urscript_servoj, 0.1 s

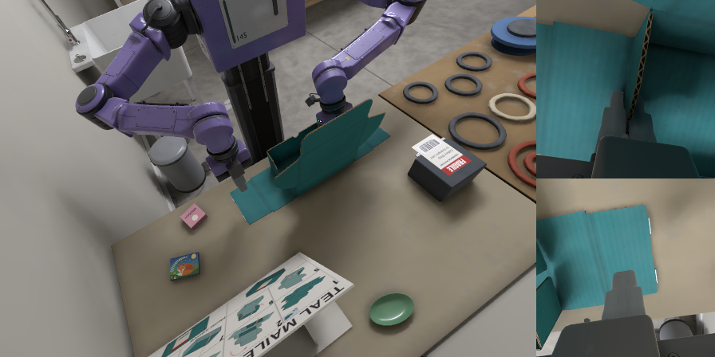R joints 63 62 114 111 -72 -108 75, 498 -266 91, 13 1 -99, 8 -100 0, 0. L joints 74 32 87 109 -94 -98 114, 479 60 24, 29 2 -96, 8 -100 0, 7. Torso joints 777. Base. Camera 890 -285 653, -55 13 -83, 44 88 -15
servoj([1.0969, 1.0755, 1.9912, 1.9309, -1.2592, -1.8766, 1.3175]) # right
rq_move(255) # right
servoj([1.2866, 0.5592, 1.5251, 1.8941, -1.6373, -1.7119, 1.9955]) # left
rq_move(237) # left
set_torso([0.777])
set_base([0.000, 0.000, 0.0000])

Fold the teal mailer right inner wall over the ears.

servoj([0.9729, 1.1774, 2.0222, 1.9077, -1.4045, -1.6737, 1.1190]) # right
servoj([1.2813, 0.5562, 1.5205, 1.8878, -1.6463, -1.7073, 1.9936]) # left
rq_move(255) # left
